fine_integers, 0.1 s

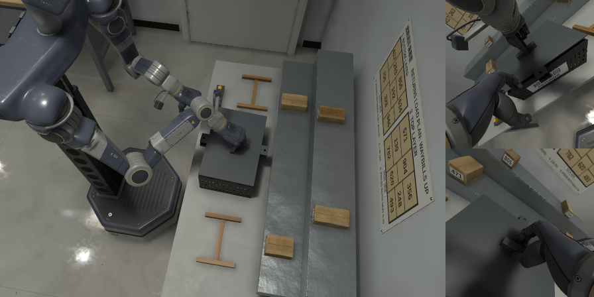R 562 1 151, 1 2 -100, 100 -8 1, 12, tips 15 31 124, 24 58 126, 6 59 125, -11 43 55, -22 42 50. L 383 82 171, 1 3 -100, -100 3 -1, 65, tips 15 -6 124, 24 -87 125, 6 -87 125, -10 -40 66, -21 -39 59. Base. Camera 621 -654 1312, -8 47 -88, 99 17 0
56163,79,15082,-23065,-21188,-279,1237,1496,3136,12446,2449,5815,12605,588,5931,12533,-1050,4320,5548,-2214,4203,5049,38302,8248,17127,-21637,22335,197,6533,1478,-641,12444,2371,-8663,12531,601,-8685,12538,-1000,-4042,6614,-2147,-3884,5928,0,0,0

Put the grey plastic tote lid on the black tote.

56118,149,14764,-23092,-21025,-286,0,1867,5534,11547,2121,4353,12018,559,5000,12084,-1073,4353,5527,-2160,4158,5077,38297,8266,17128,-21633,22330,204,6566,1473,-671,12445,2364,-8605,12527,597,-8703,12540,-1004,-4059,6607,-2103,-3892,5867,5,-1,-1
